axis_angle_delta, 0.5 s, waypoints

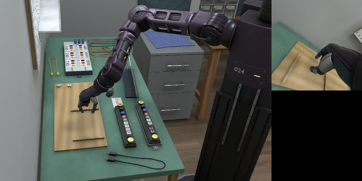R 363 -527 131, 0 0 -100, 58 -82 0, 17, tips 13 19 105, 13 60 105, 5 37 62, -9 34 55, -18 33 50. Base. Camera 1138 136 896, -73 -42 -54, -54 84 7

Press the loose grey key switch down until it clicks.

position: 0.0 0.0 0.0; rotation: 0.07 -0.66 0.75 0.5; gripper: 1.6; thumb: 0.1 0.1 0.0; index: 0.0 0.0 0.0; middle: 0.0 0.0 -0.1; ring: 0.0 0.0 -0.1; little: 0.1 0.0 -0.1
base: -5.1 -5.1 0.0
